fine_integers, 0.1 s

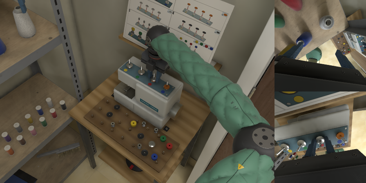R 875 -508 941, 0 0 -100, -66 -75 0, 29. L 902 -10 1259, 0 0 -100, 0 -100 0, 110. Camera 178 -373 1715, 63 -6 -78, -7 -100 2
87463,-50793,94087,-29376,11118,-53,2900,90199,-979,125948,-31395,-3,14,11000

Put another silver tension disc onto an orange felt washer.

87429,-50810,93800,-29380,11122,-86,2240,90181,-955,125988,-31409,-7,-11,11000
